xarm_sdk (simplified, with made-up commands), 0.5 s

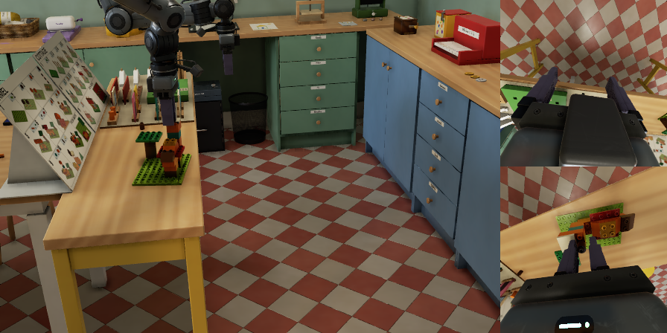R 311 -376 900, 0 0 -100, -13 -99 0, 24. L 495 170 894, 0 0 -100, 0 -100 0, 94. Base. Camera 416 -1845 1389, 6 91 -40, 100 -9 -4
right.set_servo_cartesian([311.3, -375.8, 899.9, 179.9, 0.1, -7.7])
right.set_gripper_position(213)
left.set_servo_cartesian([495.1, 170.2, 893.8, 180.0, 0.0, 0.0])
left.set_gripper_position(850)
base.move(0.0, 0.0, 0.0)

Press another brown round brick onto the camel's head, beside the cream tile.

right.set_servo_cartesian([292.0, -319.6, 899.4, 179.9, 0.0, 8.4])
right.set_gripper_position(214)
left.set_servo_cartesian([494.9, 170.8, 893.7, 180.0, 0.0, 0.0])
